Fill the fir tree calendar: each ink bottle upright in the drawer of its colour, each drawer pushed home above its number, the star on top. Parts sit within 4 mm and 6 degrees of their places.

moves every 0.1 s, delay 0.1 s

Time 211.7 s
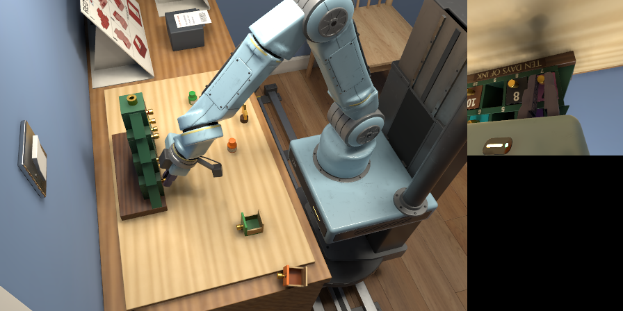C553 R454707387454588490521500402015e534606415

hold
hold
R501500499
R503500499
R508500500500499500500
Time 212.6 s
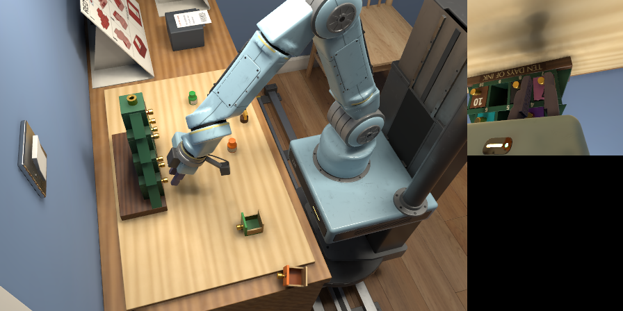C553 R462705387456589488527501404021e540603418

R537491480503483494500
R536492473503482495500
R535494472504482495500
R535495472504482494500
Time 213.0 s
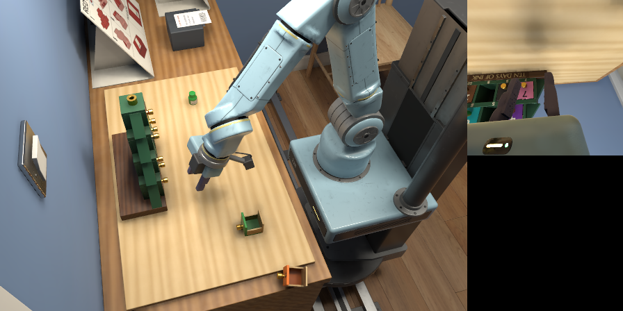C553 R478702378467593483550502413053e547600421

R535497472504483494500
R535497472504483496500
R535497472505482496500
R534497473505483496500
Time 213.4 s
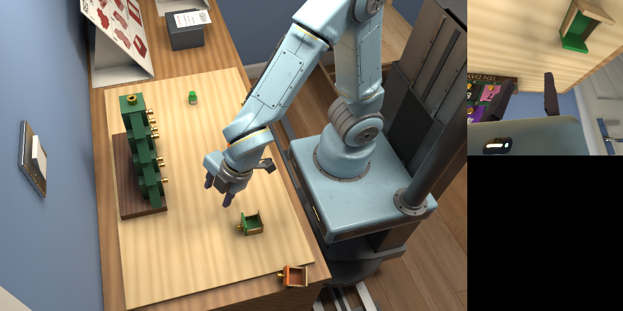C553 R494700365478596482571503430053e551599419

R534498472506483496500
R535498472506483497500
R533498473505483497500
R534497474506483498500
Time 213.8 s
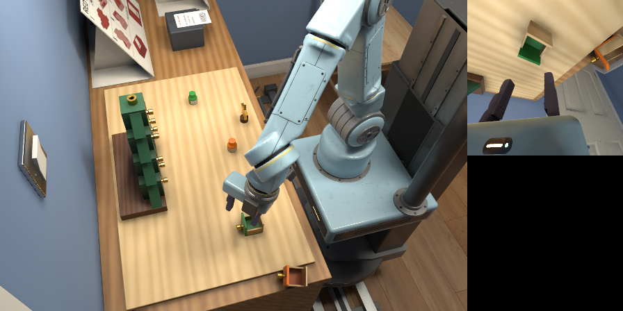C553 R509699353487598486587504451053e551600415

R533498473506483498500
R534500473506483498500e492505486
R533501473506483499500
R532502475506484500500
